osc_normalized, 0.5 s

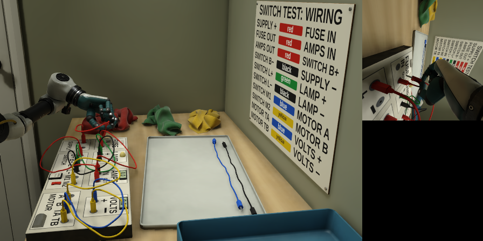R 305 -523 96, -49 -64 -59, 79 -61 0, 0, tips 17 37 106, 19 52 107, 6 45 63, -10 43 56, -22 42 51. Base. Camera -646 -1198 503, 87 38 -31, 40 -92 0

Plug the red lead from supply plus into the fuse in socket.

[0.048, 0.027, -0.047, 0.080, -0.041, 0.000, 1.00, 0.000, 0.000, 0.000, 0.000, 0.000, 0.000, 0.000, 0.000, 0.000, 0.000, 0.000, 0.000, 0.000, 0.000, 0.000, 0.000, 0.000, 0.000]
